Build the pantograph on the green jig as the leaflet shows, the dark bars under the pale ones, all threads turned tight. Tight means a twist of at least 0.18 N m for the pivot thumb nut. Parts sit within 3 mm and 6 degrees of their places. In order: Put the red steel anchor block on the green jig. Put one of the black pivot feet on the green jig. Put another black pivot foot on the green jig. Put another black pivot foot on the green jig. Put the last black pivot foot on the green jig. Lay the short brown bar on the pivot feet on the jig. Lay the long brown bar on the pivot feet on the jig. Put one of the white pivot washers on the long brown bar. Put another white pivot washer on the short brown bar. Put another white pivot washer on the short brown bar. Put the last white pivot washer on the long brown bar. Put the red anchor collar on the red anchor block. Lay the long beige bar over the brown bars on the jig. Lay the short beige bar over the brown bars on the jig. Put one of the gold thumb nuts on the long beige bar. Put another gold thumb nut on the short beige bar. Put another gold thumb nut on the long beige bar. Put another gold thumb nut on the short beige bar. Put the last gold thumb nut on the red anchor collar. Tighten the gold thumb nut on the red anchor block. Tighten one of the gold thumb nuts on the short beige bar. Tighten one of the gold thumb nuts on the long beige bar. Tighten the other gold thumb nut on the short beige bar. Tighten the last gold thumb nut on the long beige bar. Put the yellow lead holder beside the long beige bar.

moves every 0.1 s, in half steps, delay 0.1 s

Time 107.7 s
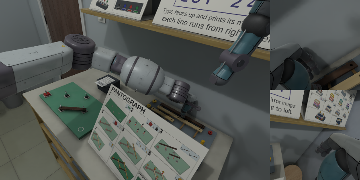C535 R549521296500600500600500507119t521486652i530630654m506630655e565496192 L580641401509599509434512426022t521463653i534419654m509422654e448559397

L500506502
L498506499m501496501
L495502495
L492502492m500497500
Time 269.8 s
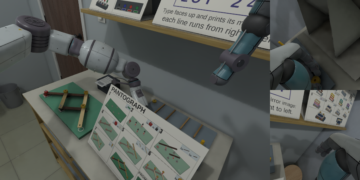C535 R549521296500600500600500507119t521486652i530630654m506630655e565496192 L513645394501600500444501583017t522461652i534424654m508423654e399547408

L500498500
L498486500e500488500
L495472503500496500500
L475462514500486500500
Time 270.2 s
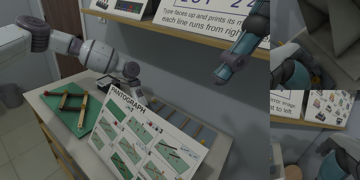C535 R549521296500600499600500507119t521486652i530630654m506630655e565496192 L513644394501600500444501583017t522461653i534424654m509423654e399546408

L451460528500474500500
L422462543500460500500e385484490
L401464552498448500500e356490480
L387470553498442499500e339506467
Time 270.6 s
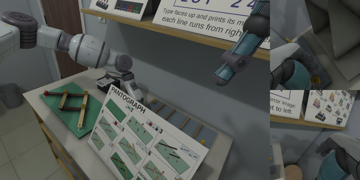C535 R549521296500600500600500507119t521486652i530630654m506630655e565496192 L504636399500600500431500572017t522461653i534424654m509423654e384543407

L382476550498440499500e331530453
L383476545500440500500
L380482540500438500500
L378482532500438500500
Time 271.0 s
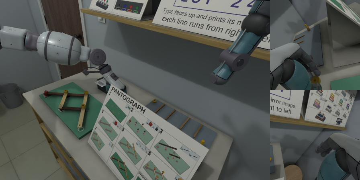C535 R549521296500600500600500507119t521486652i530630654m506630655e565496192 L483631409502600499409502542017t522461653i534424654m509423654e351547399

L374484523500438500500
L373488511500440500500
L373492503500440500500e376546389
L373496492500440500500e386546381
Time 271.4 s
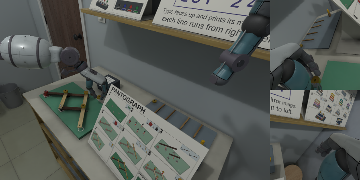C535 R549521296500600500600500507119t521486652i530630654m506630655e565496192 L455627415502600499400502493017t522461653i534424654m509423654e321557380

L373500484500440500500e397542374
L375506475500440500500e411536371
L376508471500440502500e418534365
L384512467500442502500e433530370
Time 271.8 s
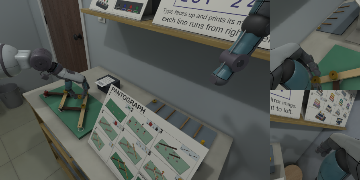C535 R549521296500600500600500507119t521486652i530630654m506630655e565496192 L428627412503600500412503452017t522461653i534424654m509423654e299566354

L396514469500448500500e449532378
L420512475500460500500e466524405
L446510482499474502500e482516440
L473506490499488502500
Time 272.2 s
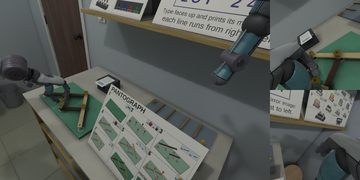C535 R549521296500600500600500507119t521486652i530630654m506630655e565496192 L407629406504600502436504424017t522461653i534424654m509423654e288572328

hold
hold
hold
L508502498i499505498
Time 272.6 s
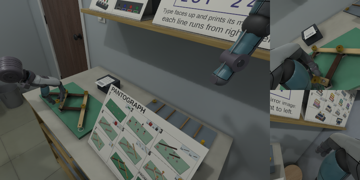C535 R549521296500600500600500507119t521486652i530630654m506630655e565496192 L404630405503600502440503420017t522461653i534424654m509423654e287573324

L513504495500500500500
L517506494500500498500
L515508494
L509510496500500498500
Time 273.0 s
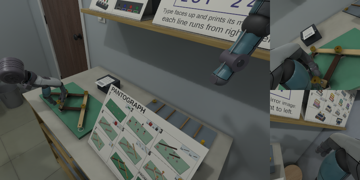C535 R549521296500600500600500507119t521486652i530630654m506630655e565496192 L406631404504600501440503420016t522461653i534425654m509424654e287573326

L503510497
L500508500
L500508500
hold
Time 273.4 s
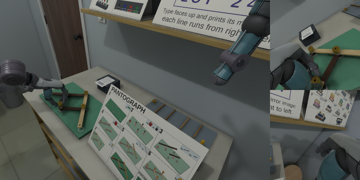C535 R549521296500600500600500507119t521486652i530630654m506630655e565496192 L407633404504600501440503420016t522461653i534425654m509424654e288574327

hold
hold
L500502500t501489497m500505498
L500506500t501488497i499506499m500506498
L500508500e501510498
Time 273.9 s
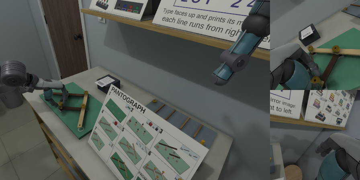C535 R549521296500600500600500507119t521486652i530630654m506630655e565496192 L407634404504600501440504420016t522461653i534424654m509424654e288574327

L500506500500504500500
L498502500500528500500
L498502500500554500500e493438516
L498502500500566500500e496432526
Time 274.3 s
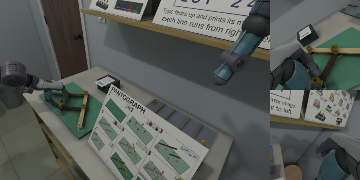C535 R549521296500600500600500507119t521486652i530630654m506630655e565496192 L407635404504600501434504425016t522461653i534425654m509424654e287572327

L499502502500566500500
L499502504498566500500
L499502504498568499500
L499502504498574499500e521512548
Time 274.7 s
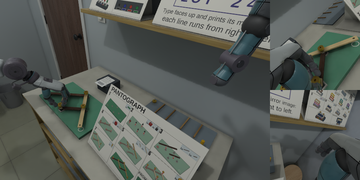C535 R549521296500600500600500507119t521486652i530630654m506630655e565496192 L407635404504600500407503462016t522461653i534425654m509424654e288560334

L499502504500580498500
L501502504498588500500
L500502502499594502500
L503502503499598502500
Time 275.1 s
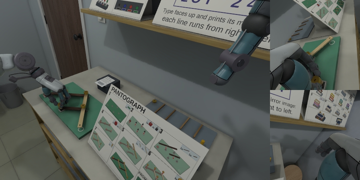C535 R549521296500600500600500507119t521486652i530630654m506630655e565496192 L406635404504600498402504517016t523460653i534424655m509424654e293562345

L503502503499598502500e566486600
L501502504499598502500
L500502502499598502500
L502502501499600504500e578474589
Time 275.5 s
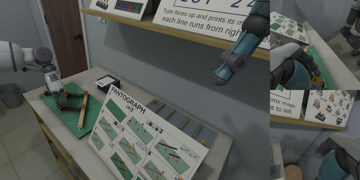C535 R549521296500600499600500507119t521486652i530630654m506630655e565496192 L407635405502600497435504575016t523460653i534424655m509424654e305560363

L502502501499600504500
L502502501499600504500
L502502501499596504500
L502502501499568504500
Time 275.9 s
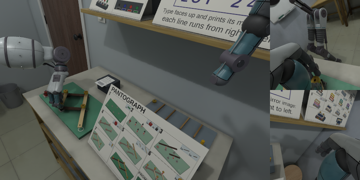C535 R549521296500600499600500507119t521486652i530630654m506630655e565496192 L407635405500600497499503600016t522460653i534425655m509424654e320555379

hold
hold
hold
Lt499491498m500505499
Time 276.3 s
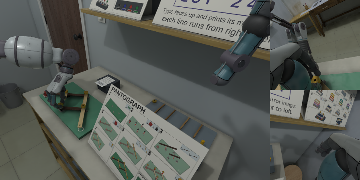C535 R549521296500600500600500507119t521486652i530630654m506630655e565496192 L407635405498600497528504596016t522460653i534425655m509424654e326553384

Lt500496499i499502499m500502499
Lt501500500i500499500m500499500
Lt500501500
Li500499500m500499500
